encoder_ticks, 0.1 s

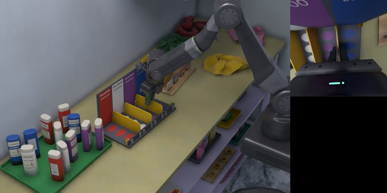R joints -28 44 85 -7 43 36, 585 185 58, 17 -1 -99, -5 -100 0, 14. Torso joints 433. Base. Camera -291 1509 1212, 46 -68 -58, -83 -56 0
1729,2547,3016,1965,2533,2459,14,433,0,0,2048

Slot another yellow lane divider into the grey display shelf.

1729,2536,3012,1967,2547,2456,14,433,0,0,2048
